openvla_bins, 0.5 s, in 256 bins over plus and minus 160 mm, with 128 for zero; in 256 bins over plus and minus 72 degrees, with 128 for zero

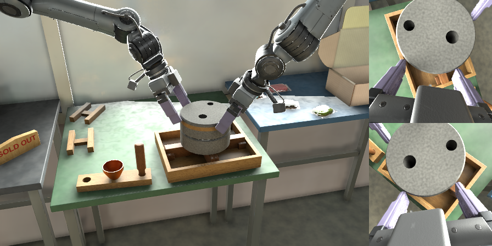R 125 -11 967, -39 65 65, 49 -45 75, 94. L -11 -37 1017, 48 81 34, -26 50 -83, 94. Base. Camera 1346, -2 -86 -51

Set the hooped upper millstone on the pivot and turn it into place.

132 131 127 127 128 126 255 123 130 132 129 126 130 254 128 128 128
